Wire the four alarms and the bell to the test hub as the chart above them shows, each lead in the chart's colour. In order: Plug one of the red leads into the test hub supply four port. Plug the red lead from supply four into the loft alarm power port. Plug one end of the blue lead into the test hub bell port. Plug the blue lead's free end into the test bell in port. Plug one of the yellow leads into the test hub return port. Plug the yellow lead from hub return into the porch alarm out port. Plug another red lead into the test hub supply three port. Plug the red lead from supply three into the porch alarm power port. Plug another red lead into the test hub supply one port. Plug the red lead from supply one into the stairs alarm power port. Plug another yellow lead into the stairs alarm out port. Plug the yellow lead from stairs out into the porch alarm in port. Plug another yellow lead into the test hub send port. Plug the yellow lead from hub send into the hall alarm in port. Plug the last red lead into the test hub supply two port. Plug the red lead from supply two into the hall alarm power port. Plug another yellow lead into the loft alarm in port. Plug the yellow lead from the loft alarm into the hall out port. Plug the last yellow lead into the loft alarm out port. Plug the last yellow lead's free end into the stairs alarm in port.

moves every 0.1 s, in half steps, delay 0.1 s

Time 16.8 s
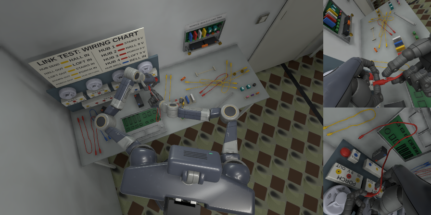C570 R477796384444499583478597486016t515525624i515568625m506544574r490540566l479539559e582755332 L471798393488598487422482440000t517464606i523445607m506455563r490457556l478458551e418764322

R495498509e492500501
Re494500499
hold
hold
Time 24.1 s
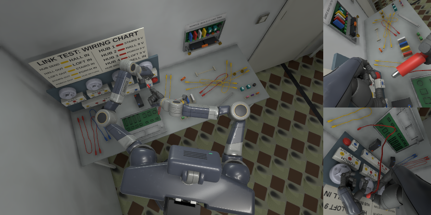C570 R478766373440500580479597485000t515537624i516554626m506545564r490542557l479541552e588735328 L467788399488598487422482440014t518473606i517433607m506456574r490460566l479461560e421757326

R514510500500508500500e502498500 L506514499504504499500t500498500i500502500
R529524508500518500500e502498500 L511534504508508501500
R551542517500532500500 L518562510512514500500t500494498i501506498m500500498r500500498l500500498
R566556523500544498500 L526584514516520500500t500498499i501502499m500500501r500501500l500500499
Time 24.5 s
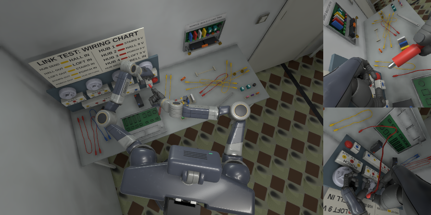C570 R481769374446500584478597486000t515537624i516554626m506545564r490542557l479541552e588735328 L468792400487599490420484442012t518472606i517434608m506456574r490460566l479461560e421759325

R575562527500548498500 L529596516520522501500t500494498i501506498m500500498r500500498l500500498
R571562526500548500500 L529600516522524501500t500501501i500500501m500500501r500500501l500500501e509562493
R555546518500538500500 L529602516522524499500t500502502i499498502m500500501e513560492
R536528509500524500500 L529602516522524499500e519564493
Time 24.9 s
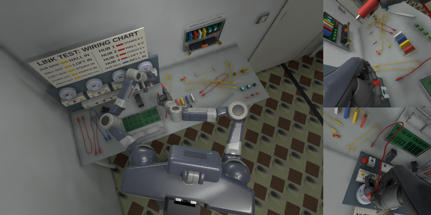C570 R499784382481500598475597495000t515537624i516554626m506545564r490542557l479541552e586741330 L474816405487599508410492456006t518468605i518439607m506457573r490460565l479461558e423776324

R519514503500512500500 L529602516522524499500t500502501e525564494
L529602516522522501500i500499500e529562494
L526600514520520501500e534558495
L522596513518518499500e536552497
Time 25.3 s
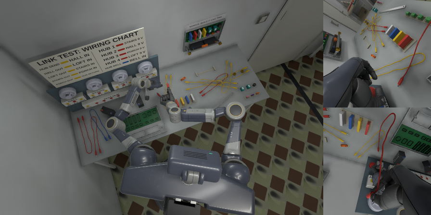C570 R503786383489500599475597497000t515537624i516554626m506545564r490542557l479541552e586742330 L480839410490596526404498472010t518470607i518436608m506457574r490460566l478461559e429790322

L515586508512512500500
L509574503506506501500
L504552499504504499500
L502530498
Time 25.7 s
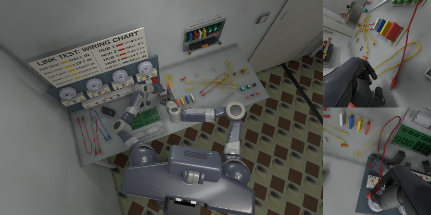C570 R503786383489500599475597497000t515537624i516554626m506545564r490542557l479541552e586742330 L483857412493594533402500480010t518470607i518435608m506457574r490460566l478461559e435797321

L501512496
L501502496
hold
hold
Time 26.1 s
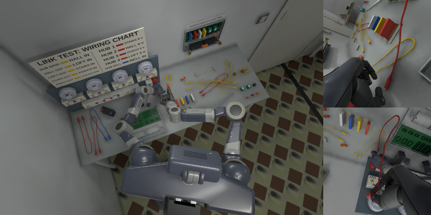C570 R503786383489500599475597497000t515537624i516554626m506545564r490542557l479541552e586742330 L483860412493594534402500480010t518470607i518435608m506457574r490460566l478461559e436798321

hold
hold
L502496498
L504496497
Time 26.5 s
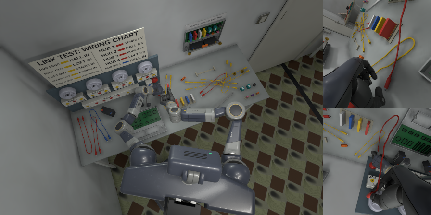C570 R503786383489500599475597497000t515537624i516554626m506545564r490542557l479541552e586742330 L483860412493594534402500480010t518470607i518435608m506457574r490460566l478461559e436798321

hold
hold
L502498498
hold
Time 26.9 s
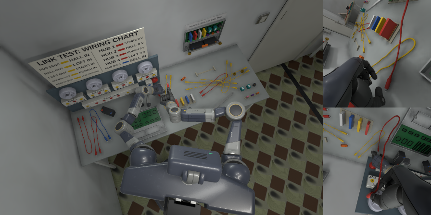C570 R503786383489500599475597497000t515537624i516554626m506545564r490542557l479541552e586742330 L483860413493594534402500480010t518470607i518435608m506457574r490460566l478461559e436798321

hold
hold
L502500500498492500500
L502504500496484499500
L502508502491474495500
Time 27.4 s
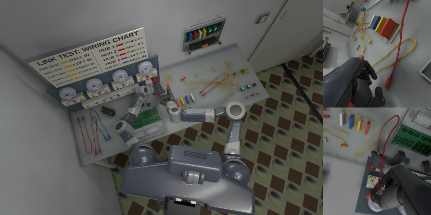C570 R503786383489500599475597497000t515537624i516554626m506545564r490542557l479541552e586742330 L483860413492594532403500476010t518470607i518435608m506457574r490460566l478461559e436798321

L503514504489464494500e505496507
L503516506487460494500
L503516506487460494500
L503518504489464496500
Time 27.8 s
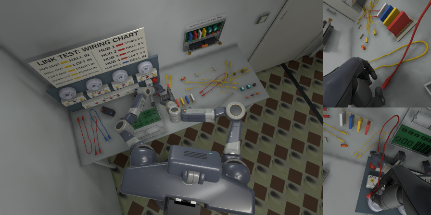C570 R503786383489500599475597497000t515537624i516554626m506545564r490542557l479541552e586742330 L483864414490597523411501454010t518470607i518435608m506457574r490460566l478461559e437798322

L502520502491470497500
L502522500495480497500
L502522498498492498500
L502518498
